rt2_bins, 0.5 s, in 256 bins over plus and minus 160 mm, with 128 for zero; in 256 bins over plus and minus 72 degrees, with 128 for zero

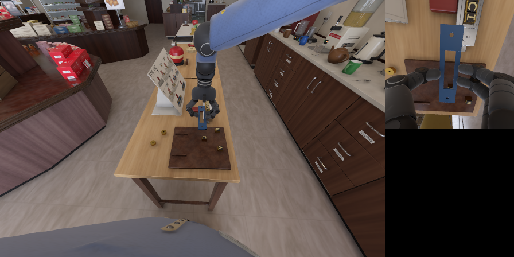R 633 117 911, -2 0 -100, 26 -97 0, 34, tips 0 -30 159, 15 26 160, -15 26 160. Camera 133 20 1369, 65 19 -74, 28 -96 0

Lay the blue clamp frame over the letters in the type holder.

0 233 128 121 128 128 126 223 128 128 128 128 128 128 128 128 128
